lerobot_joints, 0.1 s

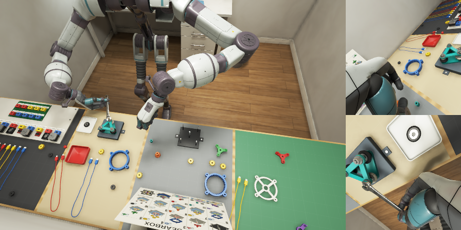R joints 41 46 -28 111 96 -91 110, 510 -119 99, -37 92 -12, -2 -13 -99, 0, tips 22 48 153, 30 68 154, 6 66 154. L joints 84 63 -69 120 59 -59 32, 655 206 172, -1 -1 -100, -88 47 0, 10, tips 24 -37 133, 26 -80 135, 9 -54 93. Torso joints 485. Base. Camera 1069 439 984, -51 -13 -85, -18 98 -4
{"right_j1.pos": 41.4, "right_j2.pos": 46.1, "right_j3.pos": -28.4, "right_j4.pos": 110.7, "right_j5.pos": 95.8, "right_j6.pos": -90.8, "right_j7.pos": 110.2, "right_grip.pos": 0, "right_thumb_x.pos": 21.6, "right_thumb_y.pos": 48.0, "right_thumb_z.pos": 152.8, "right_index_x.pos": 30.4, "right_index_y.pos": 67.8, "right_index_z.pos": 154.3, "right_middle_x.pos": 5.5, "right_middle_y.pos": 66.5, "right_middle_z.pos": 154.3, "left_j1.pos": 84.2, "left_j2.pos": 62.9, "left_j3.pos": -69.3, "left_j4.pos": 120.3, "left_j5.pos": 59.3, "left_j6.pos": -59.5, "left_j7.pos": 31.8, "left_grip.pos": 9, "left_thumb_x.pos": 23.8, "left_thumb_y.pos": -36.6, "left_thumb_z.pos": 133.3, "left_index_x.pos": 26.0, "left_index_y.pos": -80.1, "left_index_z.pos": 135.0, "left_middle_x.pos": 8.5, "left_middle_y.pos": -54.2, "left_middle_z.pos": 92.6, "t1.pos": 485.2, "forward.pos": 0.0, "left.pos": 0.0, "turn_left.pos": 0.0}

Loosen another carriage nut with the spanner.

{"right_j1.pos": 40.3, "right_j2.pos": 47.8, "right_j3.pos": -27.1, "right_j4.pos": 112.8, "right_j5.pos": 97.1, "right_j6.pos": -90.7, "right_j7.pos": 110.7, "right_grip.pos": 0, "right_thumb_x.pos": 22.6, "right_thumb_y.pos": 63.0, "right_thumb_z.pos": 147.8, "right_index_x.pos": 29.4, "right_index_y.pos": 54.2, "right_index_z.pos": 148.7, "right_middle_x.pos": 6.0, "right_middle_y.pos": 62.3, "right_middle_z.pos": 151.9, "left_j1.pos": 84.2, "left_j2.pos": 62.9, "left_j3.pos": -69.3, "left_j4.pos": 120.4, "left_j5.pos": 59.2, "left_j6.pos": -59.5, "left_j7.pos": 31.8, "left_grip.pos": 9, "left_thumb_x.pos": 23.9, "left_thumb_y.pos": -36.5, "left_thumb_z.pos": 133.3, "left_index_x.pos": 25.5, "left_index_y.pos": -80.2, "left_index_z.pos": 134.9, "left_middle_x.pos": 8.5, "left_middle_y.pos": -54.3, "left_middle_z.pos": 92.3, "t1.pos": 485.3, "forward.pos": 0.0, "left.pos": 0.0, "turn_left.pos": 0.0}
